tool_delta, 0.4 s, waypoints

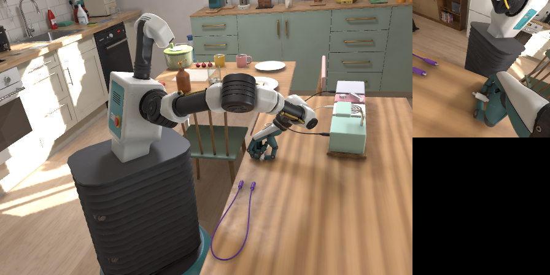R 135 683 1053, -11 94 -33, -94 0 33, 10, tips 17 29 106, 18 64 108, 6 44 74, -10 40 66, -21 39 59. Base. Camera 1468, -5 47 88, 100 10 0

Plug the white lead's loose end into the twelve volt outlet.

R500501498500500500491t500505500i501491500m500500500r500500500l500500500
